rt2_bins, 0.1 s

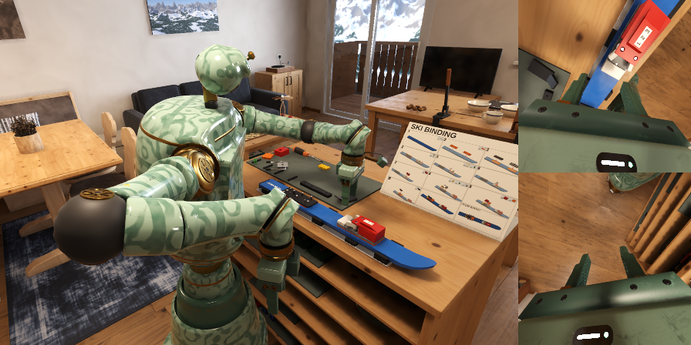R 282 -371 129, 0 0 -100, 17 98 0, 54. L 489 51 125, 0 -2 -100, -46 -89 1, 61. Base. Camera 321 -848 653, -12 89 -44, 99 11 -4

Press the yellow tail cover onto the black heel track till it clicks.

0 128 128 128 128 128 128 130 123 135 129 128 128 134 113 128 128 128
